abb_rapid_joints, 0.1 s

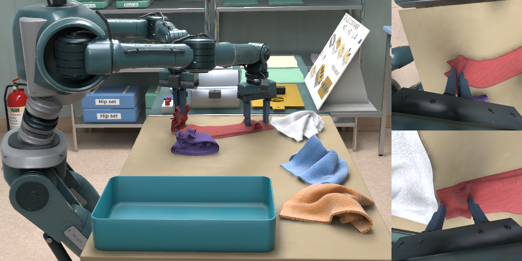R joints 87 0 -100 45 -86 81 -55, 583 -16 21, 0 -1 -100, -99 -17 0, 52. L joints 84 23 -89 114 85 -91 147, 355 30 66, 0 0 -100, 82 -57 0, 6. Torso joints 363. Base. Camera 8 -1675 576, 21 92 -32, 97 -23 -3
T_ROB_R: MoveAbsJ [86.6,0.2,-99.8,45.2,-85.8,80.8,-54.8], vmax, fine, tool0;
T_ROB_R: g_MoveTo 52.2;
T_ROB_L: MoveAbsJ [84.3,22.7,-88.8,114.4,84.5,-91.2,147.0], vmax, fine, tool0;
T_ROB_L: g_MoveTo 5.9;
Set_torso [363.1];
Set_base [0.0,0.0,0.0];

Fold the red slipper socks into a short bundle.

T_ROB_L: MoveAbsJ [84.9,20.5,-88.2,110.0,85.0,-91.7,147.3], vmax, fine, tool0;
T_ROB_L: g_MoveTo 7.3;
Set_base [0.0,-0.1,0.0];
